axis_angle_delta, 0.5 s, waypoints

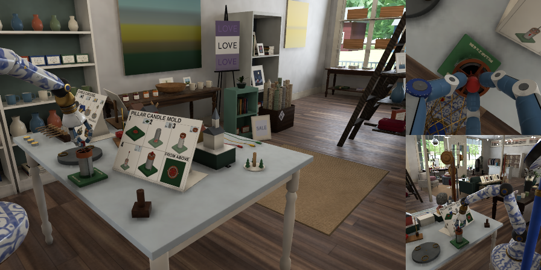R 522 186 176, 25 10 -96, 14 -99 -6, 20, tips 0 -18 146, 15 8 146, -16 9 146. Base. Camera 25 -1015 586, 68 66 -31, 69 -72 -1

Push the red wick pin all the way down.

position: -1.7 -0.7 9.4; rotation: -0.27 0.95 -0.13 0.1; gripper: 5.5; thumb: 0.0 -1.7 0.0; index: 1.5 0.9 0.0; middle: -1.6 0.9 0.0
base: 0.0 0.0 0.0
